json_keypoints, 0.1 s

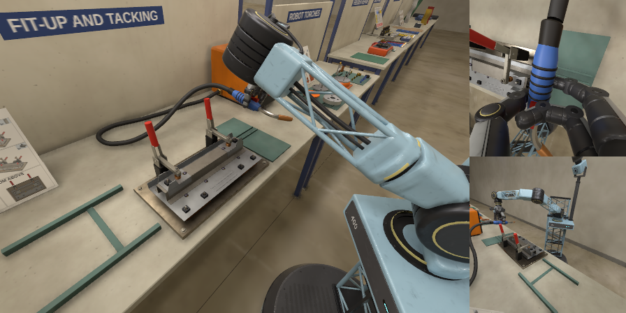R 468 -606 1013, 25 21 -95, -39 -87 -30, 0, tips 0 -44 178, 30 12 173, 0 -28 118, -30 5 169. Base. Camera 472 284 1433, 4 -77 -64, -99 -10 5
{"arm": {"points": [438.1, -631.8, 1126.2, 471.6, -597.6, 1015.8, 463.9, -615.0, 1009.8], "thumb": [0.0, -44.0, 178.3], "index": [30.3, 12.1, 172.8], "middle": [0.0, -28.0, 118.5], "ring": [-30.3, 5.5, 169.2]}, "base": [0.0, 0.0, 0.000]}

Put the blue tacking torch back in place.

{"arm": {"points": [430.2, -678.5, 1092.4, 448.1, -640.0, 979.8, 439.5, -657.2, 974.3], "thumb": [0.0, -21.7, 173.4], "index": [30.3, -2.2, 166.0], "middle": [0.0, -29.6, 114.6], "ring": [-30.3, -3.2, 165.7]}}
